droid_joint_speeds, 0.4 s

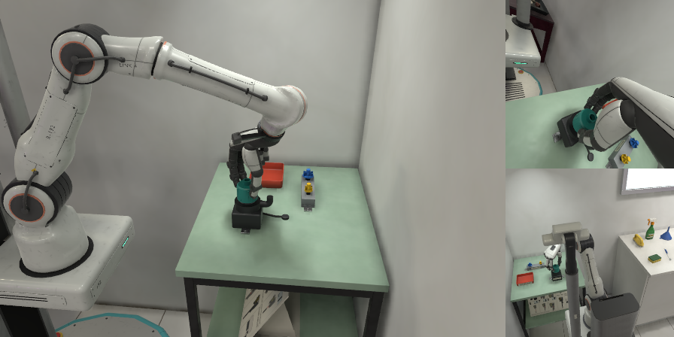R joints -10 22 90 -1 105 -158, 522 190 938, 0 0 -100, -60 80 0, 48, tips 23 32 176, 33 101 178, 8 101 178, -14 61 79, -31 60 72. Torso joints 417. Camera 637 -698 1465, -10 88 -47, 99 11 -1

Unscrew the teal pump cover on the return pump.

[0.01, -0.02, 0.03, 0.06, -0.07, 0.09, 0.61, 0.000, -0.041, 0.008, 0.002, 0.024, 0.004, 0.000, 0.024, 0.005, 0.000, 0.000, 0.000, 0.000, 0.000, 0.000, 0.000]
